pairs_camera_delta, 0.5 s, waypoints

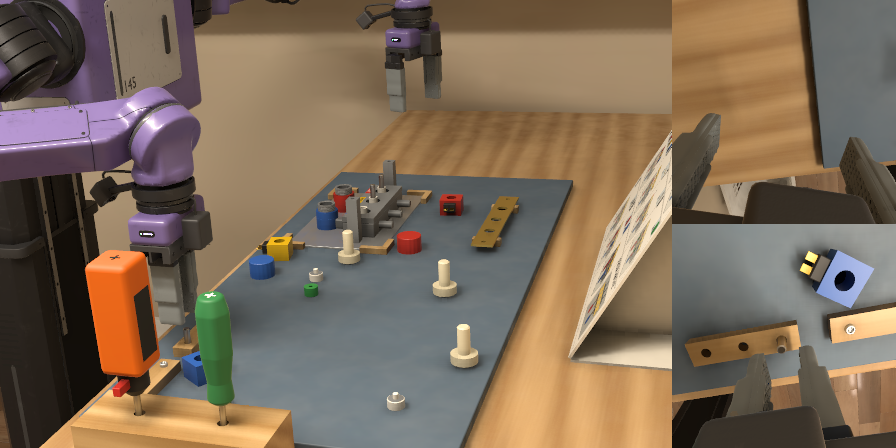R -180 95 1227, 7 94 34, -32 34 -88, 24. L 136 -215 1830, 7 94 34, -62 30 -72, 94. Base. Camera 558, -7 -94 -34

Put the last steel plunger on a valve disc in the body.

R: position x=+7 y=+26 z=+7 rotation rx=+0.0 ry=+0.0 rz=+0.1 grip=-24 | L: position x=+1 y=+0 z=+0 | base forward=+0 left=+0 turn_left=+0.0
